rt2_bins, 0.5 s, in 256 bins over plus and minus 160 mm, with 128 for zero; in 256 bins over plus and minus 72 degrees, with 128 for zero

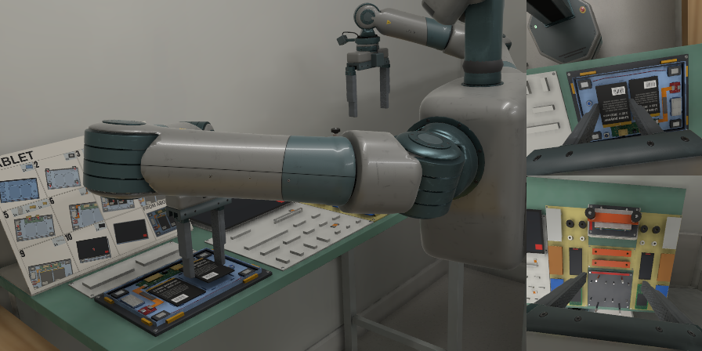R 512 -511 201, 0 0 -100, -25 -97 0, 128. L 527 238 29, 1 3 -100, 17 98 3, 69. Base. Camera -238 1055 548, 57 -77 -29, -82 -57 -8

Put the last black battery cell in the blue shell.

0 128 128 128 128 128 128 0 128 128 119 128 128 128 140 128 128 128
